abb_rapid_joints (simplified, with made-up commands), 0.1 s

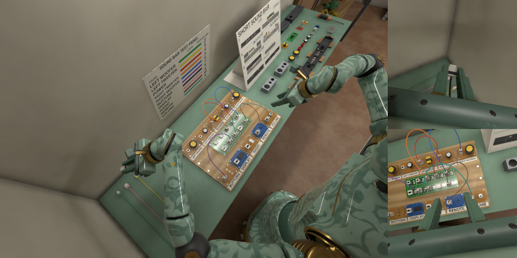R joints 117 45 -73 126 123 -118 110, 501 -152 260, 50 9 -86, 16 -99 0, 44. L joints 109 49 -77 83 77 -128 -57, 672 478 287, 42 73 -54, 86 -51 -1, 17. Torso joints 198. Base. Camera 357 392 869, 40 -28 -87, -66 -75 -6
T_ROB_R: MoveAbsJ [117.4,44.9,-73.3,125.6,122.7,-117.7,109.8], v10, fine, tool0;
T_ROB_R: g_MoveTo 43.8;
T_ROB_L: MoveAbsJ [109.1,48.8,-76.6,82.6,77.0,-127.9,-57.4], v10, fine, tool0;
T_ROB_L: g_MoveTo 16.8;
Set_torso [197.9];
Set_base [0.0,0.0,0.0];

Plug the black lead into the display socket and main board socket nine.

T_ROB_R: MoveAbsJ [118.5,35.1,-74.9,118.7,121.4,-118.5,113.0], v400, fine, tool0;
T_ROB_L: MoveAbsJ [113.4,43.6,-76.4,78.0,74.5,-119.1,-69.7], v400, fine, tool0;
T_ROB_L: g_MoveTo 0.0;
Set_base [-0.1,0.1,0.0];
